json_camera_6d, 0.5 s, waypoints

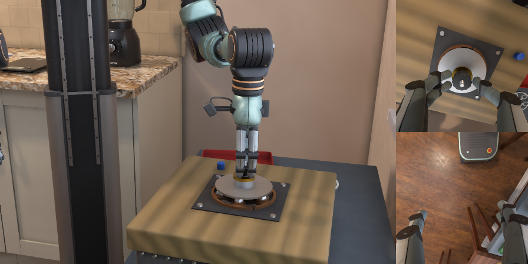R -447 47 933, -1 94 33, 99 -5 16, 126, tips 0 -75 146, 12 74 147, -12 74 147. L 93 65 1005, -1 95 33, 3 -33 94, 37, tips 0 28 145, 12 -27 147, -12 -26 147. Base. Camera 561, 1 -94 -33
{"right": {"position": [-0.447, 0.047, 0.933], "rotation": [-0.170, -0.327, 0.930, 0.985, -0.047, 0.163], "gripper": 0.126, "thumb": [0.000, -0.075, 0.146], "index": [0.012, 0.074, 0.147], "middle": [-0.012, 0.074, 0.147]}, "left": {"position": [0.093, 0.065, 1.005], "rotation": [-0.999, -0.020, 0.030, 0.035, -0.326, 0.945], "gripper": 0.037, "thumb": [0.000, 0.028, 0.145], "index": [0.012, -0.027, 0.147], "middle": [-0.012, -0.026, 0.147]}, "base": [0.000, 0.000, 0.000]}

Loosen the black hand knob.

{"right": {"position": [-0.447, 0.047, 0.933], "rotation": [-0.170, -0.326, 0.930, 0.985, -0.048, 0.163], "gripper": 0.126, "thumb": [0.000, -0.075, 0.146], "index": [0.012, 0.074, 0.147], "middle": [-0.012, 0.074, 0.147]}, "left": {"position": [0.092, 0.065, 1.006], "rotation": [-0.378, -0.310, 0.872, 0.926, -0.114, 0.360], "gripper": 0.037, "thumb": [0.000, 0.027, 0.145], "index": [0.012, -0.027, 0.147], "middle": [-0.012, -0.026, 0.146]}, "base": [0.000, 0.000, 0.000]}
